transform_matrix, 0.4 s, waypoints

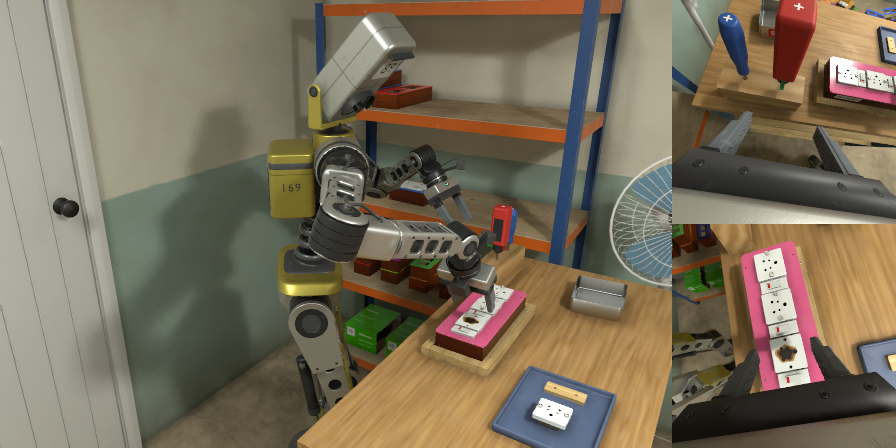R 324 -306 117, 32 38 -87, 77 -64 0, 71. L 397 71 163, 46 -42 -79, -68 -74 0, 86. Base. Camera -46 -1368 715, 6 93 -36, 100 -7 -1
right matrix: 0.554 0.768 0.321 0.324 0.665 -0.640 0.384 -0.306 0.501 0.001 -0.866 0.117; gripper: 0.071
left matrix: 0.580 -0.675 0.456 0.397 -0.530 -0.738 -0.418 0.071 0.618 0.001 -0.786 0.163; gripper: 0.086
base: 0.000 0.000 0.000

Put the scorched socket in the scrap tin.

right matrix: 0.554 0.769 0.319 0.324 0.667 -0.639 0.383 -0.306 0.499 0.000 -0.867 0.109
left matrix: 0.580 -0.675 0.456 0.398 -0.530 -0.738 -0.418 0.071 0.618 0.001 -0.786 0.164
